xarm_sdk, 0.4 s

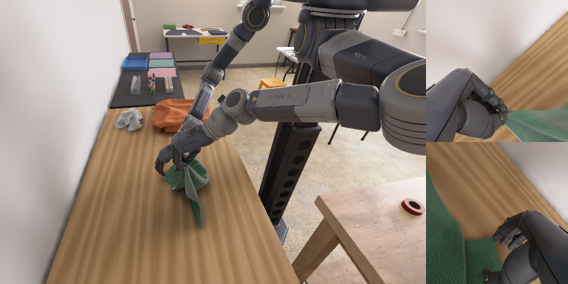R 473 18 842, 0 0 -100, 97 24 0, 47, tips 15 16 124, 21 78 126, 4 78 126, -13 78 122, -28 80 109. L 422 229 1093, 15 -3 -99, -97 18 -15, 0, tips 16 -40 123, 21 -50 125, 4 -46 125, -13 -47 122, -27 -49 109. Base. Camera 448 661 1507, -19 -76 -62, -98 22 4
right.set_servo_cartesian([473.3, 18.0, 841.6, -179.9, 0.0, 103.7])
right.set_gripper_position(416)
right.move_thumb(15.2, 16.1, 124.3)
right.move_index(20.7, 77.9, 125.7)
right.move_middle(3.9, 78.3, 125.5)
right.move_ring(-12.7, 78.1, 121.7)
right.move_little(-27.8, 80.3, 109.3)
left.set_servo_cartesian([421.9, 229.4, 1093.3, -171.5, 0.1, -100.4])
left.set_gripper_position(0)
left.move_thumb(16.3, -39.9, 123.3)
left.move_index(21.4, -49.8, 125.5)
left.move_middle(4.0, -46.0, 124.8)
left.move_ring(-12.6, -47.0, 121.9)
left.move_little(-27.1, -49.0, 109.5)
base.move(0.0, 0.0, 0.0)

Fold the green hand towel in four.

right.set_servo_cartesian([473.5, 18.1, 825.7, -180.0, 0.0, 103.7])
right.set_gripper_position(420)
right.move_thumb(15.2, 16.2, 124.9)
right.move_index(21.4, 77.4, 125.6)
right.move_middle(3.9, 78.4, 125.5)
right.move_ring(-12.6, 78.2, 121.7)
right.move_little(-27.8, 80.5, 109.3)
left.set_servo_cartesian([422.0, 229.5, 1093.3, -171.5, 0.2, -100.4])
left.set_gripper_position(1)
left.move_thumb(17.8, -61.5, 113.7)
left.move_index(19.1, -35.5, 119.1)
left.move_middle(4.8, -39.7, 121.3)
left.move_ring(-12.6, -46.9, 121.9)
left.move_little(-27.0, -49.0, 109.5)
base.move(0.0, -0.1, 0.0)
